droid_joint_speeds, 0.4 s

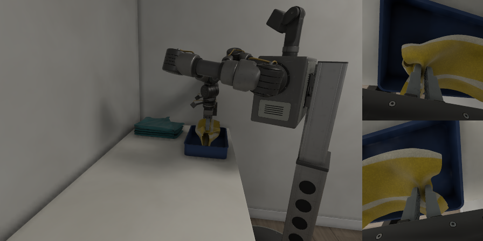R joints 105 13 -117 108 -62 8 -22, 473 -100 143, -2 3 -100, 44 -90 -4, 11. L joints 99 11 -105 124 -69 -5 48, 399 55 144, 5 -11 -99, 43 -89 12, 8. Torso joints 755. Base. Camera -139 1076 503, 55 -79 -27, -81 -58 3

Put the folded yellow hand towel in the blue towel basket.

[-0.12, -0.04, -0.10, -0.06, 0.09, -0.11, -0.03, 0.94, -0.12, -0.04, -0.14, -0.09, 0.07, -0.14, -0.07, 0.96, -0.004, 0.000, 0.000, 0.000]
